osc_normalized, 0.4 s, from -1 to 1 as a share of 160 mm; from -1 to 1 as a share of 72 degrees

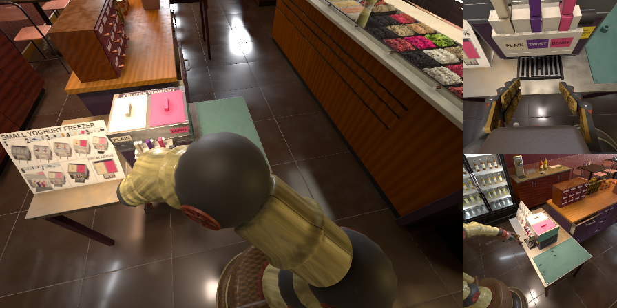R 494 394 152, 59 0 -81, 0 -100 0, 80. Base. Camera 46 181 883, 57 -12 -81, -21 -98 0

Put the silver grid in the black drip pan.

done
